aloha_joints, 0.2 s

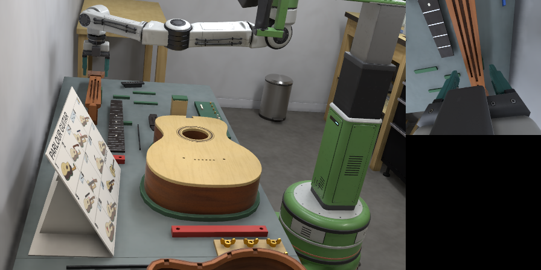R joints -13 84 78 39 -77 -93 -116, 983 -124 993, 0 0 -100, 100 0 0, 72. Torso joints 441. Base. Camera 942 1785 1624, -20 -89 -41, -98 16 12
[-0.219, 1.465, 1.365, 0.687, -1.345, -1.617, -2.023, 0.77, 0.441, 0.000, 0.000, 0.000]

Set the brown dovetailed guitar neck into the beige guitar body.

[-0.213, 1.450, 1.365, 0.669, -1.335, -1.601, -2.015, 0.77, 0.441, 0.000, 0.000, 0.000]
